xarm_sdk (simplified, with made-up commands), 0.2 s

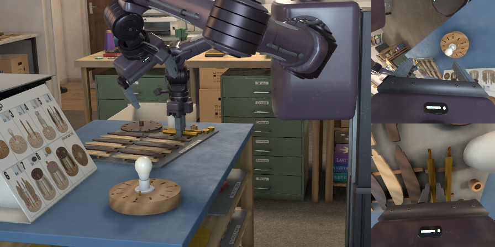R 446 -577 24, 0 0 -100, -33 -94 0, 14. L 409 144 322, -16 -60 -79, 69 50 -52, 103. Base. Camera 171 1512 574, 12 -96 -24, -99 -11 -4
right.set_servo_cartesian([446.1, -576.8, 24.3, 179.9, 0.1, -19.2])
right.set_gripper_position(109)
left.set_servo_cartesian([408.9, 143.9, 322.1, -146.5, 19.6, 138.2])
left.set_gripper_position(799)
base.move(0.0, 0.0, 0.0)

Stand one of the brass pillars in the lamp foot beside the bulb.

right.set_servo_cartesian([446.2, -571.7, 40.0, 180.4, 0.3, -17.6])
right.set_gripper_position(1)
left.set_servo_cartesian([413.4, 124.1, 314.5, -145.3, 19.6, 138.1])
left.set_gripper_position(490)
base.move(0.0, -0.2, 0.0)
